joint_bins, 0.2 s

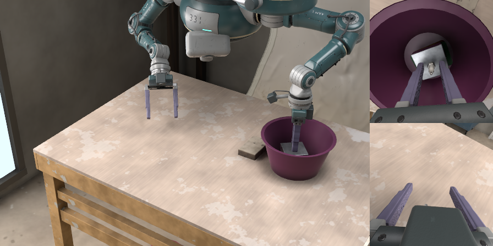R joints -11 45 -44 134 1 -46 28, 266 -65 59, 60 48 -64, 62 -78 0, 80. L joints 81 100 -108 119 -102 66 -42, 199 388 77, 0 0 -100, -90 -44 0, 32. Torso joints 574. Camera 1592 955 1074, -69 -49 -53, -57 82 -1

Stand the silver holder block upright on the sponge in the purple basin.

128 128 128 128 128 128 128 255 129 129 130 129 129 130 127 103 128
